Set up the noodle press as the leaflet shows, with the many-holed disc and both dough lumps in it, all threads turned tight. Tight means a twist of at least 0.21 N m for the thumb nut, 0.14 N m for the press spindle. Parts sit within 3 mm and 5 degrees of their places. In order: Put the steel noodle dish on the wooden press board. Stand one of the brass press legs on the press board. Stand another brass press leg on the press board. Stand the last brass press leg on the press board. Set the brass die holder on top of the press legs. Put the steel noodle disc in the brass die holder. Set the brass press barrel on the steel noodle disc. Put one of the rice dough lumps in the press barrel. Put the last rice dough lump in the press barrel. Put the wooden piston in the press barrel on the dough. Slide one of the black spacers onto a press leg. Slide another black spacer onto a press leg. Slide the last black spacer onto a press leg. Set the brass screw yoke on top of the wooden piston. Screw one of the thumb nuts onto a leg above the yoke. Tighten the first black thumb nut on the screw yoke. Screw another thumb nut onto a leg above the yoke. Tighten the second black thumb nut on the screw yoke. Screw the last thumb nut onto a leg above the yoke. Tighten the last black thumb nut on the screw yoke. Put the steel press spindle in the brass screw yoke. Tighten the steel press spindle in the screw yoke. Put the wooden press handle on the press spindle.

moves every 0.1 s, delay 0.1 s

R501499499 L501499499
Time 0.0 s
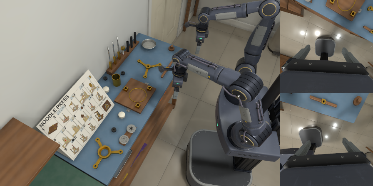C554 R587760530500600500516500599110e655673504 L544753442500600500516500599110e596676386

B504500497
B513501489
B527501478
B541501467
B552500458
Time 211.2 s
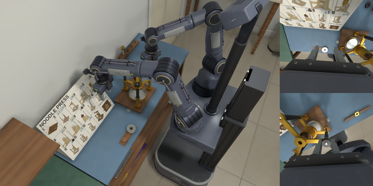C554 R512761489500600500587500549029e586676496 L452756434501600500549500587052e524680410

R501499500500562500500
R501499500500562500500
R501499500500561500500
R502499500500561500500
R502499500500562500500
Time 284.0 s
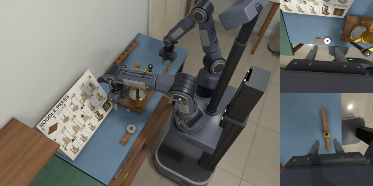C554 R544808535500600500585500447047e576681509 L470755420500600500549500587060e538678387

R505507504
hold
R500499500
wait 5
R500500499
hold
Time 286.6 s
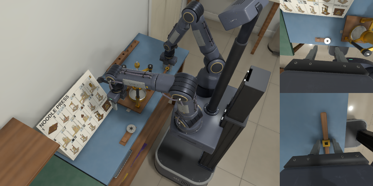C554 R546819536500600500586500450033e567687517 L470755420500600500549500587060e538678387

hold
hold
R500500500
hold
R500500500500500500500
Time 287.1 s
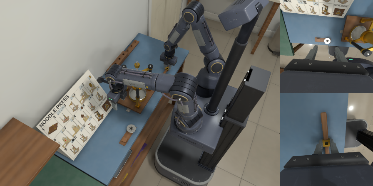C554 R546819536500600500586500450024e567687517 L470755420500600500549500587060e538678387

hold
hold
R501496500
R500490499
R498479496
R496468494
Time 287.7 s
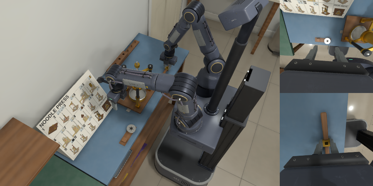C554 R545817536500600500586500450024e568686516 L470756420500600500549500587060e538678387

R492458489
R488452485
R485449483
R485448482500499500500
R484446481
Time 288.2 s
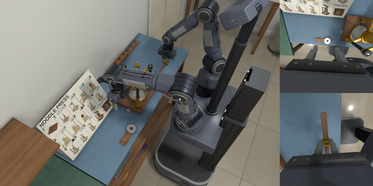C554 R540796531500600501586501450024e583677504 L470755420500600500549500587060e538678387

R485447481
R485448482
R484446481500499499500
R483447480
R482450479
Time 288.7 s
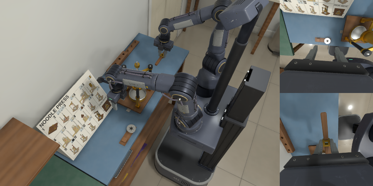C554 R532769521500600501587501451024e599674501 L470755420500600500549500587060e538678387

R479452475
R477456473499499500500
R474458469
R473462468500499500500
R471466465
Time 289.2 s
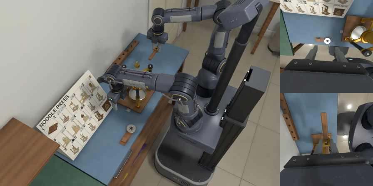C554 R520744508500600500588500452024e597674496 L470755420500600500549500587060e538678387

R470471464500499501500
R467479461500498501500
R466486460
R467495462499499500500
R470500465499499500500
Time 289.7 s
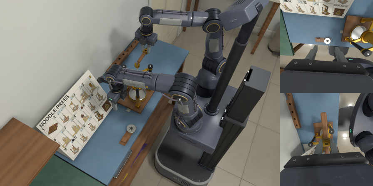C554 R503731489500600501589500454024e582678484 L470756420500600500549500587060e538678387

R478503474
R487503484
R496501493
hold
hold
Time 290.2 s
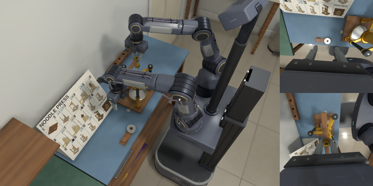C554 R493732477500600500589500455024e571683478 L470756420500600500549500587060e538678387

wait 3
R502499501
hold
R502499501
hold
hold
R502502501
R502506501
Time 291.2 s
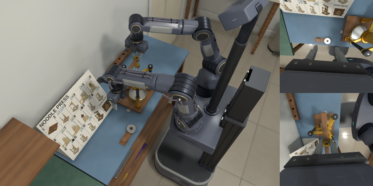C554 R493732477500600500589500455024e571683478 L470756420500600500549500587060e538678387

R502509500
R502510500
R502508500
R502505500
R502502501
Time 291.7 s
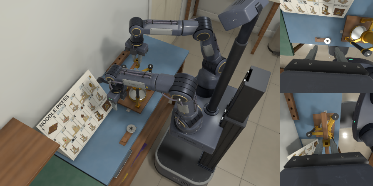C554 R493737477500600500589500455024e572683478 L470756420500600500549500587060e538678387

hold
R501499501
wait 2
R502501501
R502503501
R502505501
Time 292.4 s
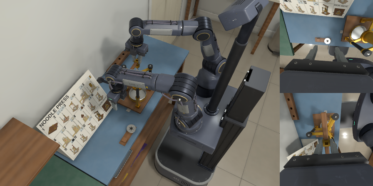C554 R493738477500600500589500455024e572683478 L470756420500600500549500587060e538678387

R502507501
R502506501
R502504501
hold
R501501501
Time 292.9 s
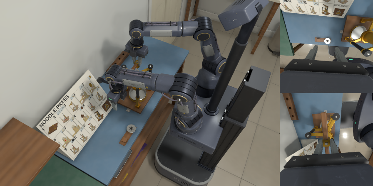C554 R493740477500600500589500455024e572683478 L470755420500600500549500587060e538678387

hold
hold
R501501501500500500521
hold
hold
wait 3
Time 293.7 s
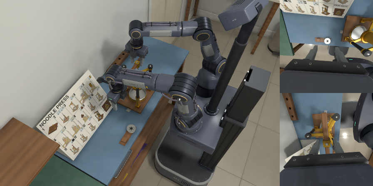C554 R493741477501600500589500455045e571683478 L470756420500600500549500587060e538678387

R502499500
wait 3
R501495501
R502490502500498501500
R506484506500493501500
R511481511500487500515
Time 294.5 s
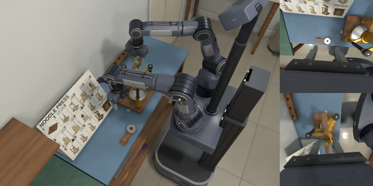C554 R493739478500600500590500455045e572683478 L470756420500600500549500587060e538678387

R517482519500478500500
R522486527500470500500
R526493532500464500500e523489524
R527498534500461500500e524490525
R528500534500460500500
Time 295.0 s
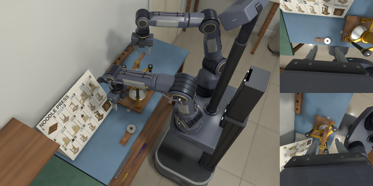C554 R502732488499600500600501497060e580678487 L470756420500600500549500587060e538678387

R529500535500459500500
R529503535500460500500
R528505535501459500500
R526507532501462500500
R522506527500468499500
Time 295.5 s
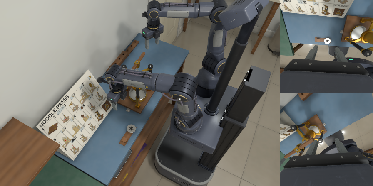C554 R516733506499600500578501563060e595675502 L470755420500600500549500587060e538678387

R517505521500476499500
R511503513500485500500
R506502505500492500500
hold
hold
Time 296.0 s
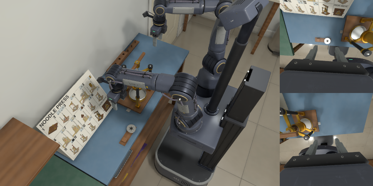C554 R523736515500600499549501587060e601675509 L470755420500600500549500587060e538678387

R501499500
hold
hold
hold
hold
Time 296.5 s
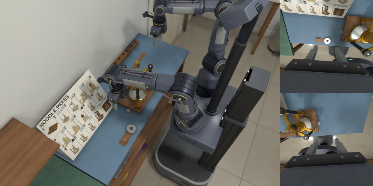C554 R523736515500600500548500587060e601675508 L470755420500600500549500587060e538678387

hold
hold
hold
hold
hold
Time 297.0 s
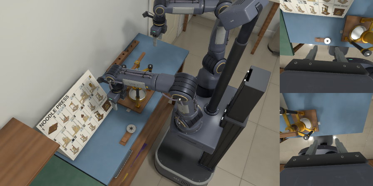C554 R523736515500600500549500587060e601675508 L470755420500600500549500587060e538678387

done
